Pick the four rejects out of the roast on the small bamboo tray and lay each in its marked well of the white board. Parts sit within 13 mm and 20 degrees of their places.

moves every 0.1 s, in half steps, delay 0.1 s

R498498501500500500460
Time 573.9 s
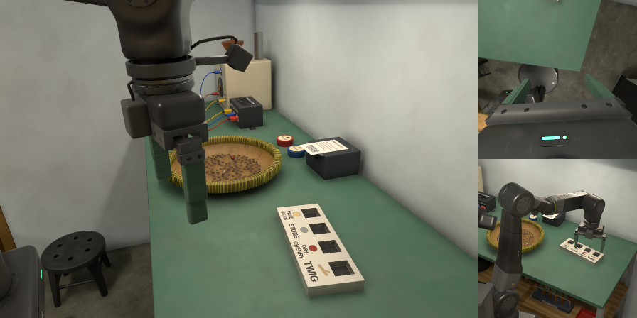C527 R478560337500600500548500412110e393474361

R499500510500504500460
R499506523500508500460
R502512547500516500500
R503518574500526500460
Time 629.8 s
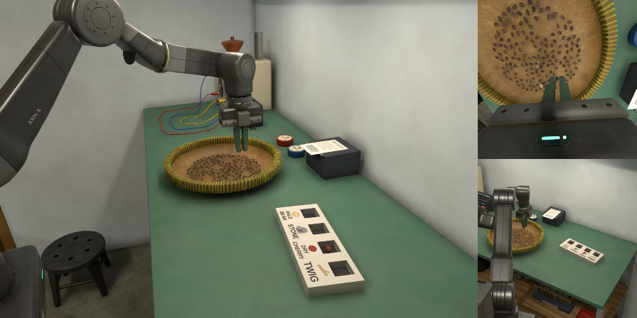C527 R495605477500600500596500528008e427511424

R453528587502494499500
R462536570
R475546544
R487550521500498500500
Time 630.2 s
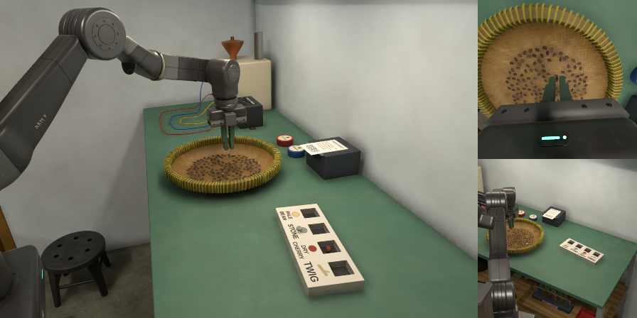C527 R485614495500600500595500531008e423521436

R495542507
R499532498
R500518496
R500508496503500501506
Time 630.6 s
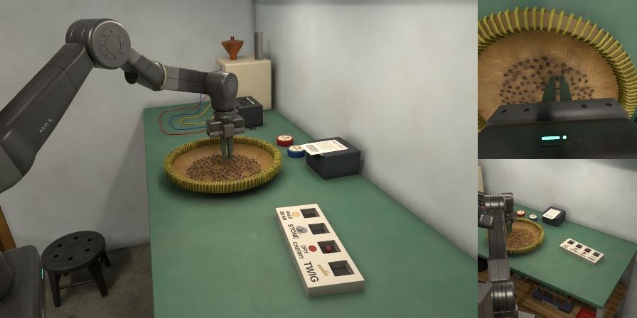C527 R485622497500600499595500532008e424524439

R499500498
R499498498500500500500
hold
hold
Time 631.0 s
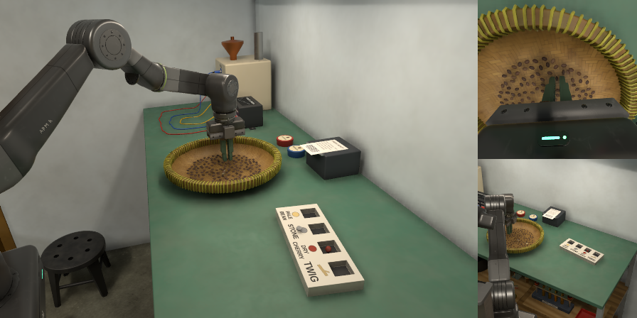C527 R485622497500600500595500532014e424524439

hold
hold
hold
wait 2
R502496495
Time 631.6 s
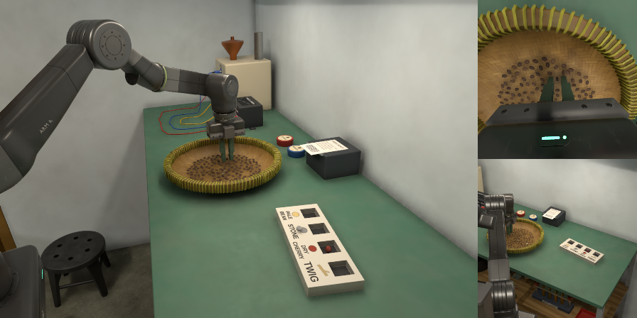C527 R485622497500600500595500532014e424524439

hold
hold
hold
hold
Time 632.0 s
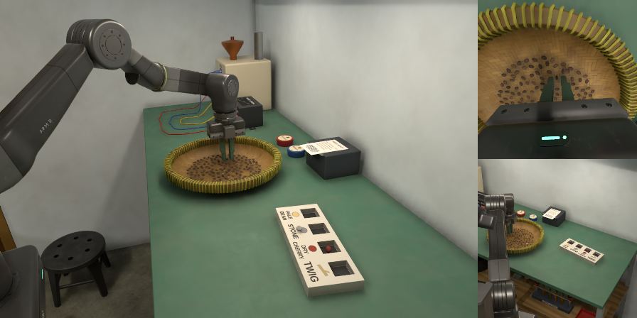C527 R485622496500600500595500532014e424524438

R499492498
R501482497
R499462494
R498446485500498500500
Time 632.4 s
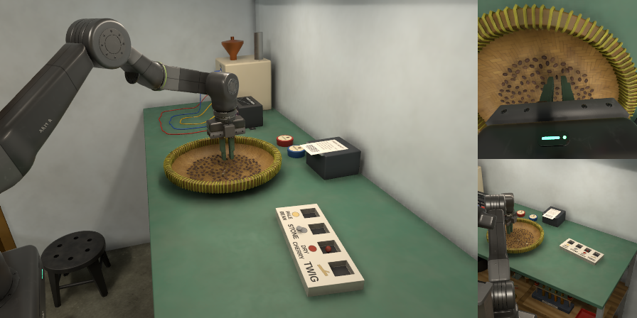C527 R485620496500600500595500532014e424523438

R502438460500494500500
R504442431500490500500
R505458403500488500500
R504480390500488500500
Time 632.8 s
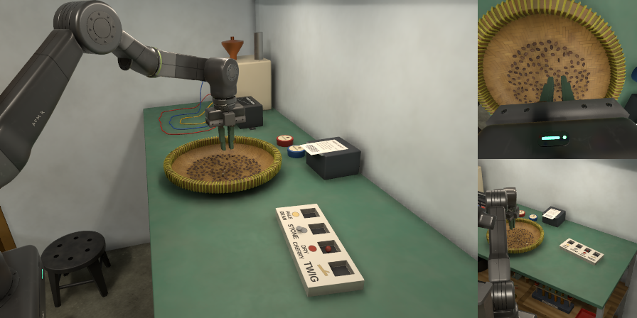C527 R486607485500600500593500537014e421510427

R503492392500488500500
R504498406500490500500
R503500425500492500500
R502502446
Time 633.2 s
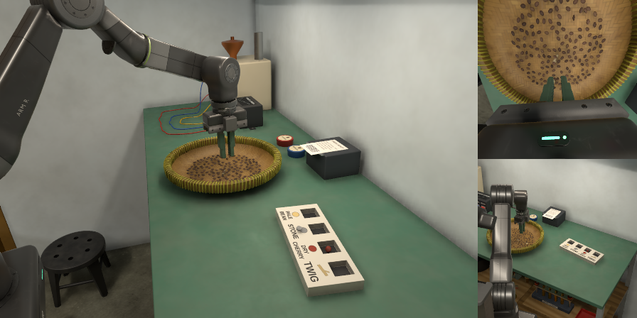C527 R487606465500600500590500544014e421502418

R501508469500498500500
R500514488
R499510498
hold
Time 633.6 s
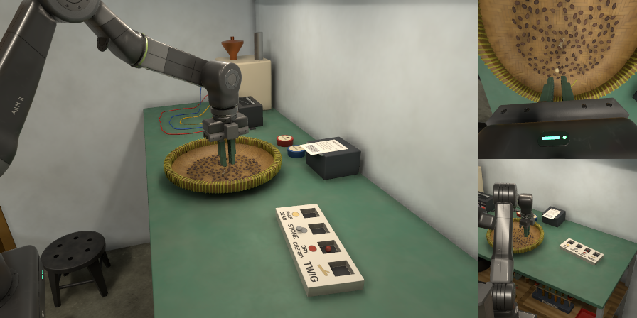C527 R487608458500600501589500546014e421500415

hold
hold
R499508498
R499522498499498498500
R496536498497498499500
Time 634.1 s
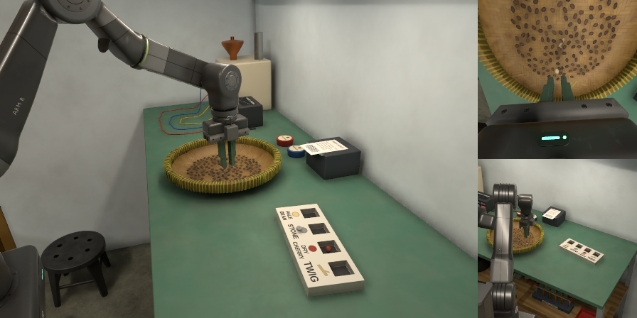C527 R487610458500600500589500546014e422501416

R497544499
R499542498
R499534498
R498522497
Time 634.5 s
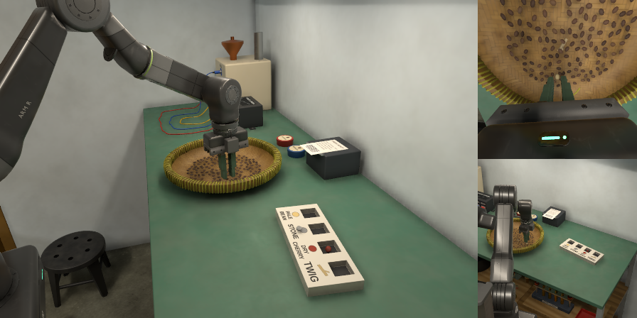C527 R487618458500600499588500547014e424504418

R499514498
hold
R499500498
R499498498500498500495
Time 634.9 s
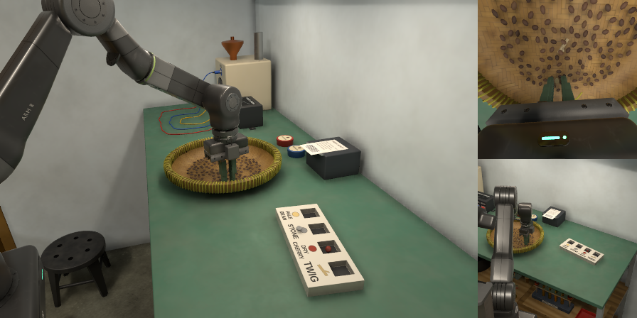C527 R487622458500600499588500547014e425506419

hold
R499500498
hold
hold
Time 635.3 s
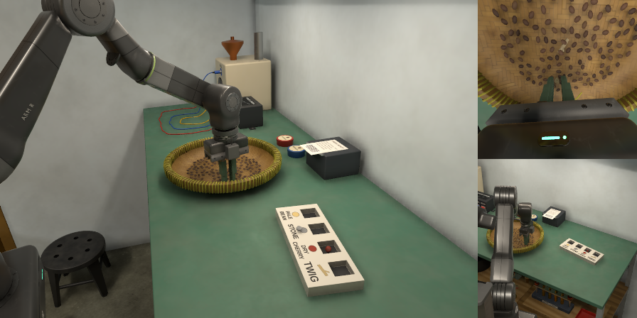C527 R487622458500600499588500547009e425506419

hold
hold
hold
hold
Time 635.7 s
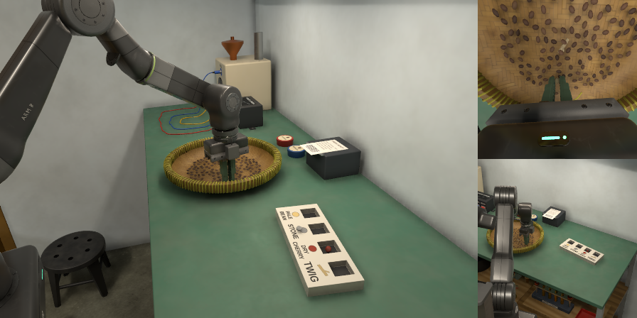C527 R487622458500600499588500547009e425506419

hold
hold
hold
hold
